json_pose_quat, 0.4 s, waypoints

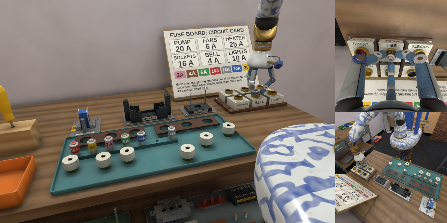R 592 -132 71, 0 1 -100, 45 89 1, 26, tips 0 -22 146, 18 10 146, -19 10 147. Base. Camera -110 384 371, 88 -21 -43, -24 -97 -4
{"arm": {"position": [0.592, -0.132, 0.071], "rotation": [0.003, -0.229, -0.973, -0.007], "gripper": 0.026, "thumb": [0.000, -0.022, 0.146], "index": [0.018, 0.010, 0.146], "middle": [-0.019, 0.010, 0.147]}, "base": [0.000, 0.000, 0.000]}

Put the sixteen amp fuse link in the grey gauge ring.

{"arm": {"position": [0.591, -0.130, 0.089], "gripper": 0.028, "thumb": [0.000, -0.023, 0.147], "index": [0.019, 0.011, 0.147], "middle": [-0.020, 0.012, 0.147]}}
